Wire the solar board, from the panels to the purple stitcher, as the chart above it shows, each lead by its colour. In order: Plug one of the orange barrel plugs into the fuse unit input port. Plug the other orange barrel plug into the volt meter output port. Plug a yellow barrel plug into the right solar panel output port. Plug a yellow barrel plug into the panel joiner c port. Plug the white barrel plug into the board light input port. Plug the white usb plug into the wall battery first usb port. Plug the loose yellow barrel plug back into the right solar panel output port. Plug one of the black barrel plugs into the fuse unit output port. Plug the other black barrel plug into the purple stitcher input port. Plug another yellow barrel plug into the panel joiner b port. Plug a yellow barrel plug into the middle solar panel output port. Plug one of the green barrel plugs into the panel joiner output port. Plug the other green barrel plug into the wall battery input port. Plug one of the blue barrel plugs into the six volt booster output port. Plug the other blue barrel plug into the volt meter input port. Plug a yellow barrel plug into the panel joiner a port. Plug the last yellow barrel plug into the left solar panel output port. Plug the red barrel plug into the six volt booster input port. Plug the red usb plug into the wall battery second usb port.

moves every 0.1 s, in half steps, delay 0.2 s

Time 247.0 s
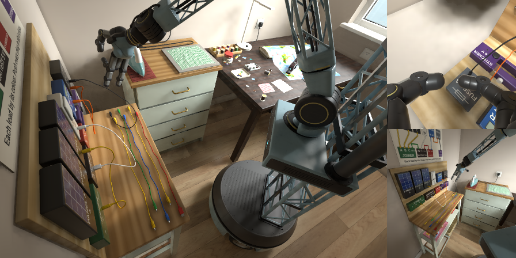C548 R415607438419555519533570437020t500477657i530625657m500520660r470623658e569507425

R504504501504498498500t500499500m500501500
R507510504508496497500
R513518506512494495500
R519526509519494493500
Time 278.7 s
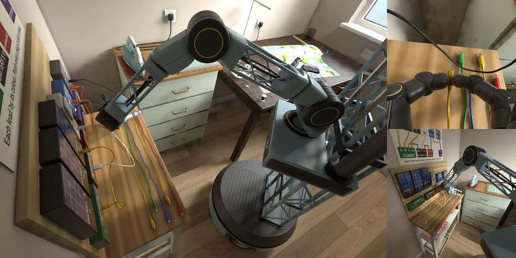C548 R416683429472564572589489544004t500483658i530624658m500511661r470626655e517557389

R564494524501496498500
R583490530501494498500
R594490529503492497500
R596490517503490497500
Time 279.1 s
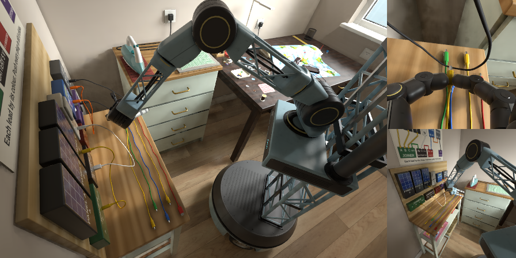C548 R429682434470563571587489547004t500483658i530624658m500511661r470626655e522547390

R591490499504488495500e535446493
R582488473507484492500e533452484
R572486451509478492500e531458471
R563486428509474492500
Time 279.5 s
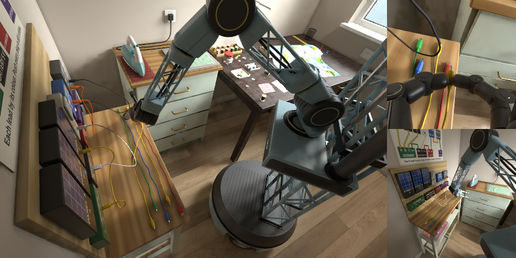C548 R448679434464562569581485556004t500483658i530624658m500511661r470626655e530535388

R558486412511470491500
R555486407512468492500
R556486405512468492500
R555484407512470492500
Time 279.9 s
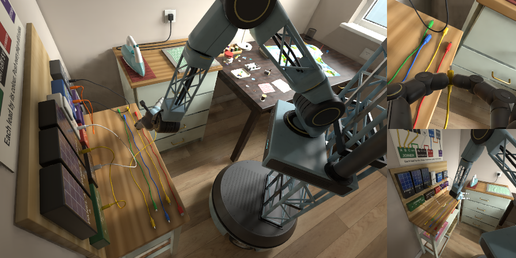C548 R461676416452559565566475571004t500483658i530624658m500511661r470626655e536528379

R555484407511468491500
R552484407511468491500e529476464
R549486407511468491500
R542488406511466491500
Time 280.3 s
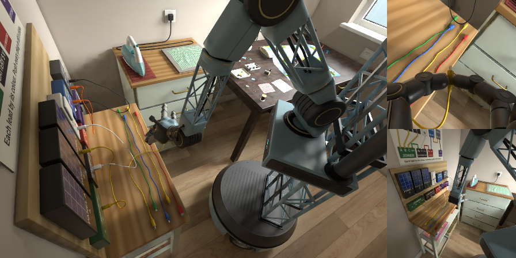C548 R472673395441557557545465582004t500483658i530624658m500511661r470626655e543522369

R539490404511464491500
R534488403509464492500
R530488404508464494500
R529490403507464492500e520486489
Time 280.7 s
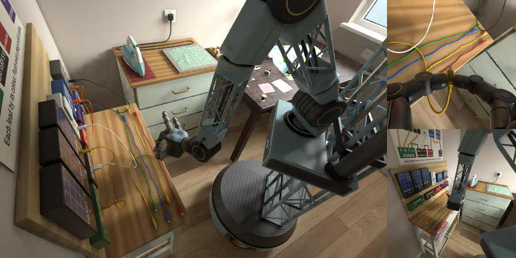C548 R479670376432557546523457587004t500483658i530624658m500511661r470626655e547519363

R529490400505462494500e516488500
R529490403504462495500e514488502
R529490400503462497500e511490499
R527490399501462498500e508492499
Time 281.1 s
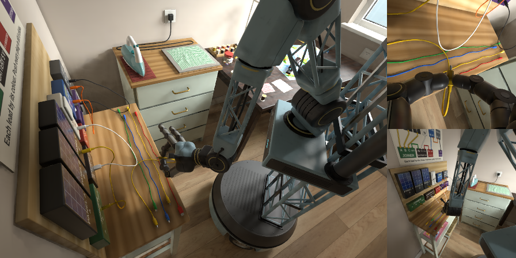C548 R486668351424559527493451587004t500483658i530624658m500511661r470626655e553515358

R523490401500464500500e506496500
R509492404500466500500e497500503
R491492410497470500500e494504500
R465494419497478500500e490508496
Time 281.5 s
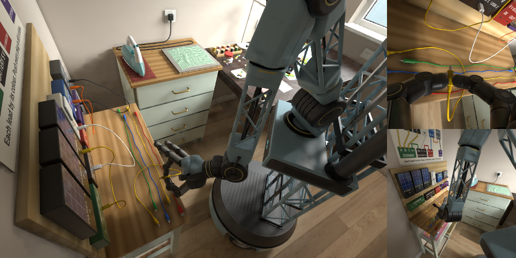C548 R491666332420559509473450582004t500483658i530624658m500511661r470626655e555514358

R445496426499484502500e487516494
R429498435499488502500e481520494
R421498444497490503500
R424496453
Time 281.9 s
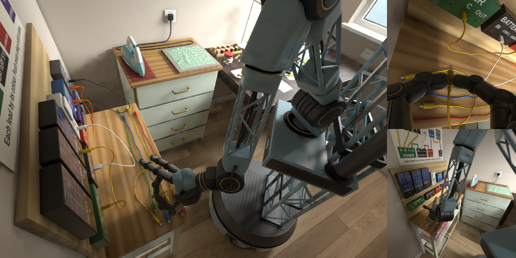C548 R482665314419559497461450577004t500483658i530624658m500511661r470626655e553516356

R432498459499496502500e473524503
R445498468e474520509
R459500480
R474498488
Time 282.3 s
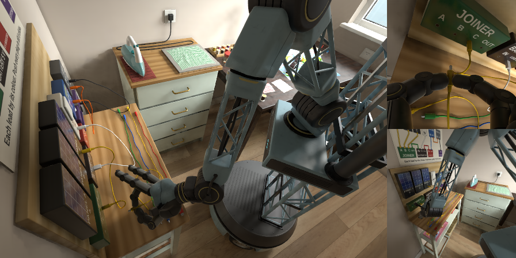C548 R466665303419558494458449576004t500483658i530624658m500511661r470626655e547522355

R484498494
R493500499
R497500500
R500500500
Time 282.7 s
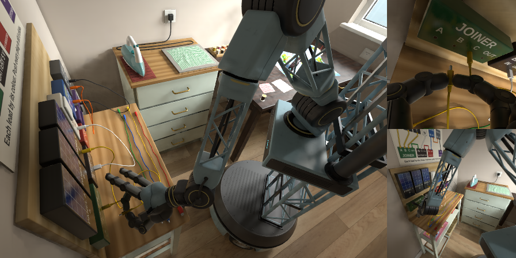C548 R462664302418557494458450576004t500483658i530624658m500511661r470626655e546523355

hold
hold
hold
hold
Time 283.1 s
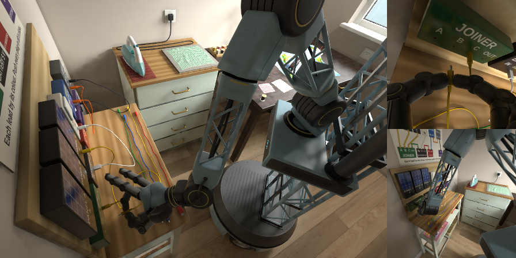C548 R462665301418557493458450576004t500483658i530624658m500511661r470626655e546523355

hold
hold
hold
hold
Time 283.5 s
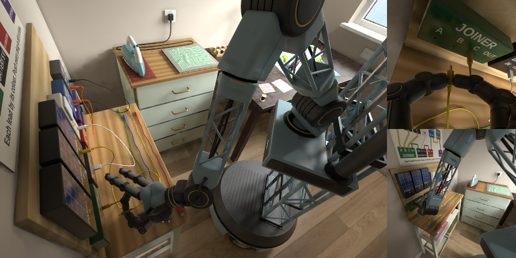C548 R462665301418557493458450576004t500483658i530624658m500511661r470626655e546523355

hold
hold
hold
hold
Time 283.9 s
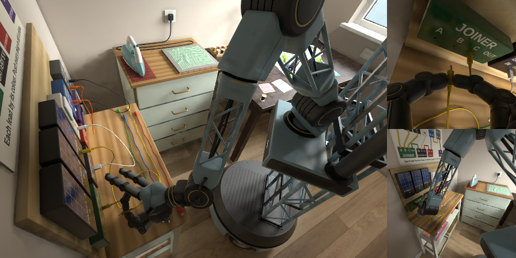C548 R462665301418557493458450576004t500483658i530624658m500511661r470626655e546523355

hold
R494498498498500496500
R488496495498502493500
R478494492496506489500
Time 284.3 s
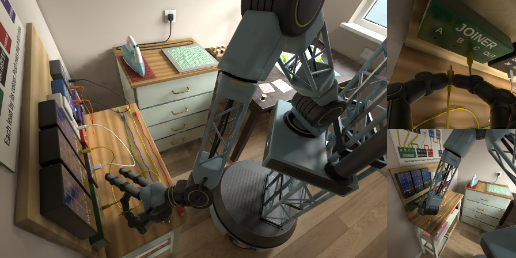C548 R461665301419558493458450576004t500483658i530624658m500511661r470626655e546523355

R472494486496508486500
R469494487496506486500
R472494486496504486500
R478494489498504490500
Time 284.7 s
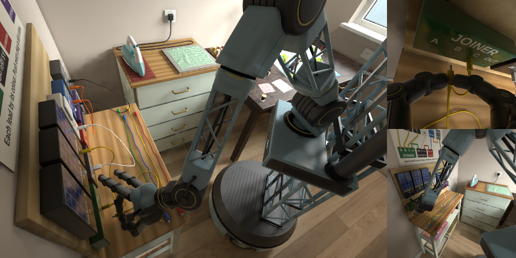C548 R456664299424565495457456579004t500483658i530624658m500511661r470626655e546523354

R484496491498502496500
R490498494
R490498496
R493498496
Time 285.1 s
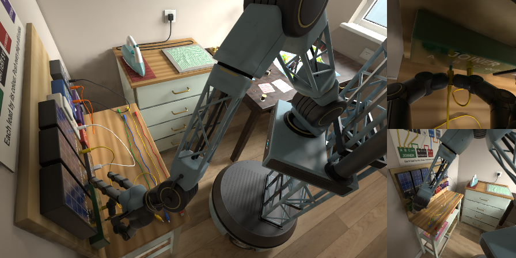C548 R452663297427568496457459580004t500483658i530624658m500511661r470626655e546523354

R494500498
hold
R497500497
hold
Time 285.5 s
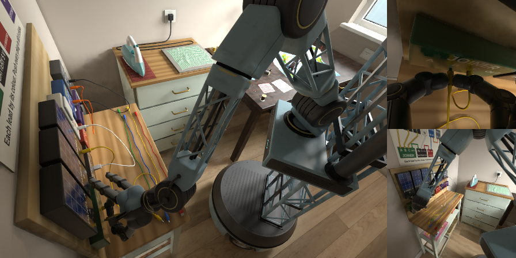C548 R451663297427569496457459580004t500483658i530624658m500511661r470626655e546523353

hold
hold
hold
hold
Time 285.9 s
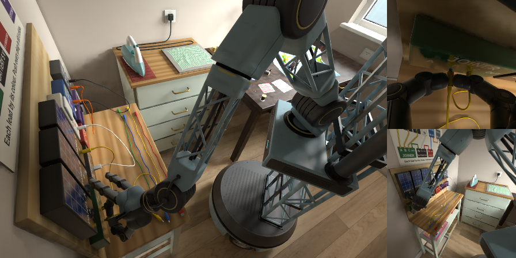C548 R451663296427569496457459581004t500483658i530624658m500511661r470626655e546523353

R500500500t500505497i500502498m500493496
Rt500501499i500501500m500498499
R502502501499498504500t500499500m500501500
R502506504495496509500
R502510507493494515500t500498500i500502499m500502500
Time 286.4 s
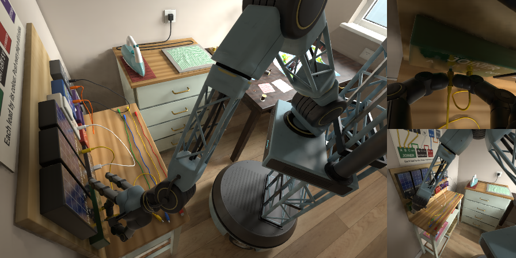C548 R451663296426568495457459580004t500483658i530622659m500511661r470626655e546524353

R499512507490492521500t500498500
R499510504490492518500t500495500m500504500
R500508503491492513500t500492501m500509500r500499501
Rt500492500i500501499m500508499
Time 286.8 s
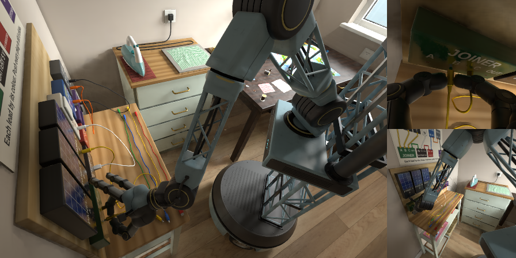C548 R451665297420558487458459581010t500481658i530623658m500514661r470626655e541527358

Rt500497500i500501499m500505500
Rt500501500m500501500r500499501
Rt500503500m500499500
hold
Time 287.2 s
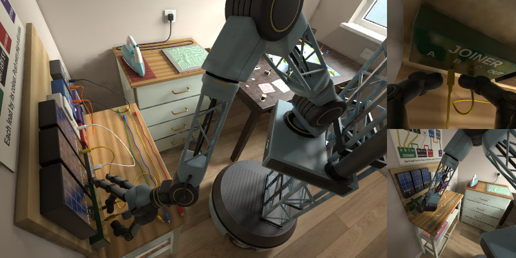C548 R451666297418555484457459581022t500475658i530624657m500521661r470625656e539528359

hold
Rt500504500m500496500
Rt500505500m500495500
Rm500495500
Rt500504500m500494500
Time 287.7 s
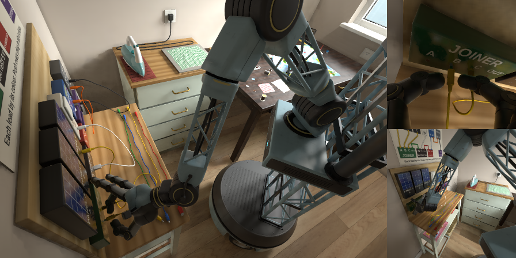C548 R451666297418555484457459581018t500478658i530624657m500519660r470625657e539528359

Rt500499500m500495500
Rt500499499m500499499
Rt500504497i500497503m500492495r500497503
Rt500510494i500494505m500485490r500493506
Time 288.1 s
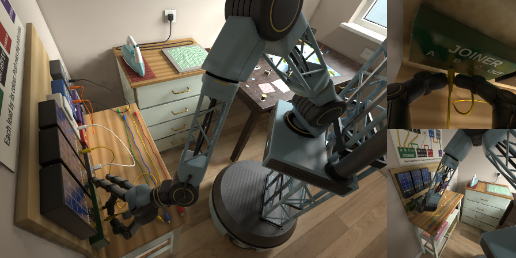C548 R451666297418555484457459581009t500482659i530624657m500514661r470625657e539528359

Rt500514492i500493506m500480487r500493506
Rt500512493i500492506m500482488r500492506
Rt500513493i500492506m500480488r500492506
Rt500512494i500492506r500492506
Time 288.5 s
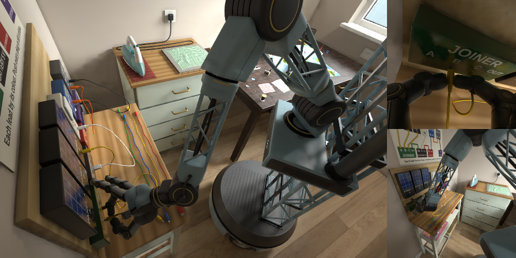C548 R451666297418555484457459581006t500483657i530620661m500512659r470619661e539528359

Ri500492506r500492505
Rr500492505
Ri500492505r500492505
Ri500511490r500512491
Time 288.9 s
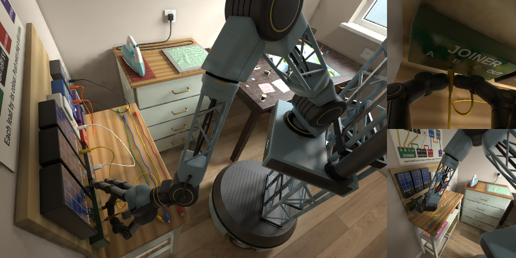C548 R451666297418555485458459581005t500483657i530616664m500512659r470609669e539528359

Ri500511490r500512492
Ri500511490r500512492
Ri500504497r500510492
Ri500499501r500509492
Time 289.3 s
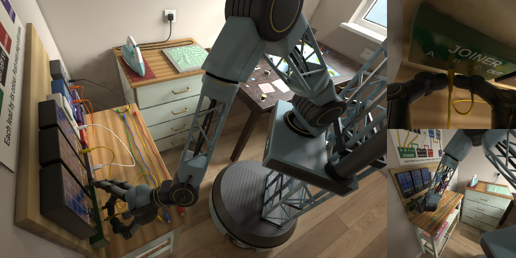C548 R451666297418555485457459581005t500484657i530624657m500512660r470616664e539528359

Ri500498502
Ri500500501
hold
hold
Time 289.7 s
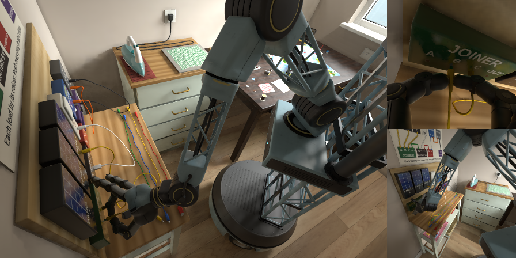C548 R451666297418555484457459581005t500484657i530625656m500512660r470626656e539528359

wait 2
R498500499
R497500497
R493500496
R490500494
R488502492
R485502493
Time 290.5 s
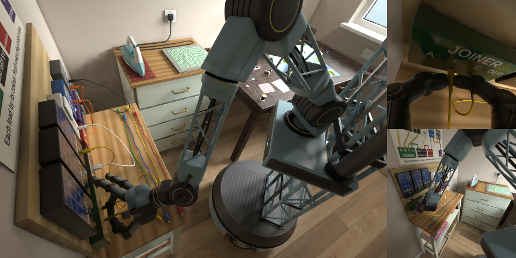C548 R450666297418555484457459581005t500484656i530626655m500512659r470626655e539529359

R484502491
R484500491
R487500494
R494500498
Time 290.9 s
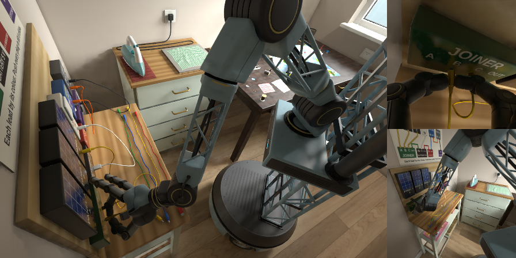C548 R450666297418555484457459581005t500484656i530626655m500513659r470626655e539529359

R503498500
R504498501
R504498501
hold
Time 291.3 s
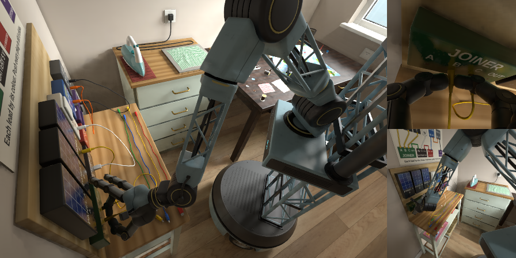C548 R450666297418555484457459581005t500484657i530626655m500513659r470626655e539529359

hold
Rt500506497m500489494
R500500500t500500499m500499500
Rt500499500m500501500
R502498501
R507498504t500499500
R516496509m500500499e502496510
R530494518t500495500m500504499
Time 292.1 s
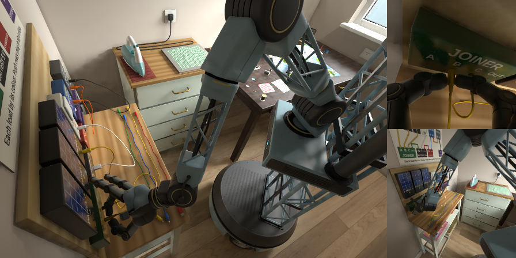C548 R450666297418555484457459581009t500482657i530626655m500515660r470626655e539529359

R543494524t500494500i500499501m500507499r500499501
R559494530t500496500m500505500
R572496539t500499501
R578494544m500500501r500499501
